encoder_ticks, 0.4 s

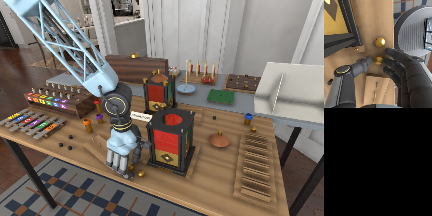R joints -23 39 -43 135 61 29 127, 489 -109 24, -1 0 -100, -95 31 1, 32, tips 0 -29 175, 30 27 178, 0 27 178, -30 27 178. Torso joints 481. Base. Camera 99 -362 541, 81 25 -53, 27 -96 -4
1787,2486,1564,3587,2740,2375,3497,32,0,-29,175,30,27,178,0,27,178,-30,27,178,481,0,0,2048

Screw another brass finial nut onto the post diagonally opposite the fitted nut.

1786,2487,1564,3587,2739,2377,3500,19,0,-22,175,30,17,177,0,19,178,-30,17,177,481,0,0,2048
